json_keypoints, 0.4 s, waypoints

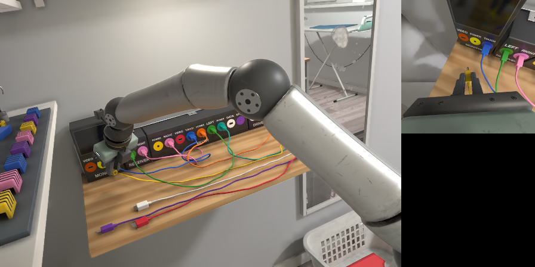R 755 202 79, 54 7 -84, 13 -99 0, 14. Base. Camera -17 473 482, 72 -57 -40, -66 -73 -15
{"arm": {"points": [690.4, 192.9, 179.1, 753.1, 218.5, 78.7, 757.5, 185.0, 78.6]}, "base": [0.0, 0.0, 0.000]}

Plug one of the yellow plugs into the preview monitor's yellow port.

{"arm": {"points": [703.6, 223.4, 165.5, 778.9, 222.2, 71.6, 775.8, 202.5, 71.5]}, "base": [-0.2, -0.5, 0.000]}
